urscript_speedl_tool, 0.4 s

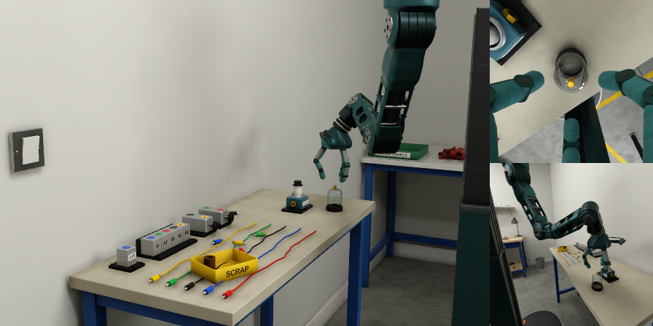R 300 401 1938, 0 100 1, 99 0 -13, 64, tips 0 -41 152, 35 20 152, -35 20 152. Base. Camera 519, 0 18 98, 100 0 0

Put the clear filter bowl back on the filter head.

speedl(in_tool([-0.003, 0.000, 0.120, 0.00, 0.00, 0.00]), a=5)
rq_move(153)
set_thumb([0.000, 0.004, 0.000])
set_index([-0.002, -0.002, 0.000])
set_middle([0.004, -0.002, -0.001])
set_base([0.000, 0.000, 0.000])
